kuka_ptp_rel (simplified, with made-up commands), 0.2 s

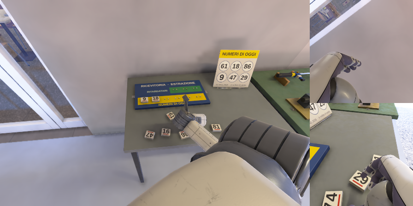R joints -21 24 9 115 -22 -100 139, 319 -519 65, 41 -36 -84, -66 -75 -1, 39, tips 15 9 124, 15 84 125, 6 43 74, -10 40 66, -21 39 59. L joints 42 24 -17 129 -139 55 -73, 528 48 593, 21 -97 11, -98 -21 -4, 96, tips 15 12 123, 21 -106 124, 4 -106 125, -13 -107 122, -28 -104 102. Torso joints 919. Base. Head -40 48. Camera 111 -50 711, 52 -43 -74, -64 -77 0

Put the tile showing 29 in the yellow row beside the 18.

R: PTP_REL {A1 0.57, A2 -3.15, A3 2.32, A4 -0.40, A5 -2.56, A6 -3.68, A7 1.46}
R: GRIP(39.8)
L: PTP_REL {A1 -0.13, A2 0.04, A3 0.03, A4 0.03, A5 0.02, A6 -0.09, A7 -0.05}
